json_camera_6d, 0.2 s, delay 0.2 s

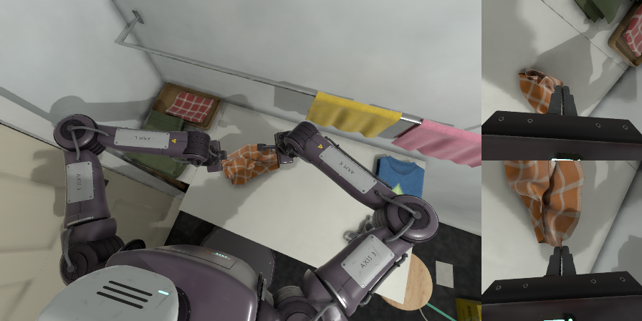R 149 -39 866, -4 5 100, -12 -99 4, 3. L -84 -13 878, 14 1 99, -12 -99 3, 2. Base. Camera 988, -9 -32 -94
{"right": {"position": [0.149, -0.039, 0.866], "rotation": [-0.993, 0.114, -0.040, -0.116, -0.992, 0.041], "gripper": 0.003}, "left": {"position": [-0.084, -0.013, 0.878], "rotation": [-0.983, 0.119, 0.141, -0.116, -0.993, 0.031], "gripper": 0.002}, "base": [0.000, 0.000, 0.000]}

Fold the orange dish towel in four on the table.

{"right": {"position": [0.135, -0.064, 0.813], "rotation": [-0.993, 0.101, -0.059, -0.090, -0.982, -0.164], "gripper": 0.005}, "left": {"position": [-0.120, -0.044, 0.830], "rotation": [-0.989, 0.074, 0.126, -0.094, -0.982, -0.166], "gripper": 0.004}, "base": [0.000, 0.000, 0.000]}
